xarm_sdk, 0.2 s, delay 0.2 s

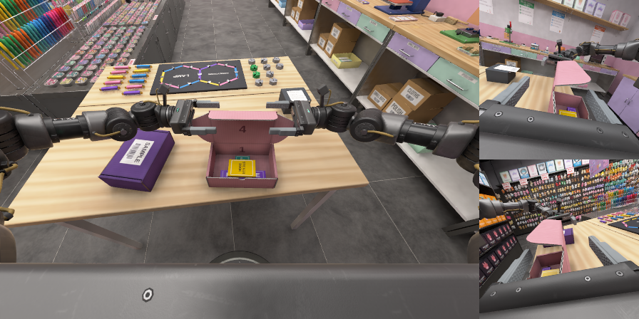R 541 -98 201, 1 100 -1, 100 -1 0, 110. L 542 80 201, -1 -100 0, -100 1 0, 110. Base. Head 0 54. Camera 123 0 552, 59 0 -81, 0 -100 0
right.set_servo_cartesian([540.6, -98.4, 200.8, 162.2, -89.5, 107.1])
right.set_gripper_position(850)
left.set_servo_cartesian([542.2, 80.0, 201.3, 157.5, -89.8, -67.8])
left.set_gripper_position(848)
base.move(0.0, 0.0, 0.0)
head.move(0.1, 54.0)

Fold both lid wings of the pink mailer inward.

right.set_servo_cartesian([512.6, -79.7, 201.0, 151.4, -89.8, 118.1])
left.set_servo_cartesian([514.0, 61.7, 201.3, 75.2, -89.8, 14.3])
base.move(-0.1, 0.0, 0.0)
